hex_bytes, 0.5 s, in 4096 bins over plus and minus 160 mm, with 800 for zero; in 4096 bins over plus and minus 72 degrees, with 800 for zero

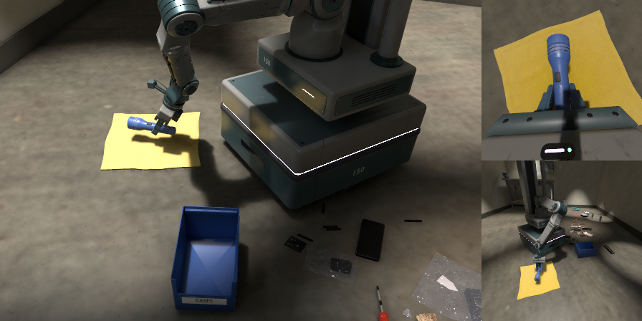R -254 937 1307, -47 88 10, 21 0 98, 29. Camera 1000, 2 63 77, 100 -3 0

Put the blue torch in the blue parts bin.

8393BA42D8DB803679D2F
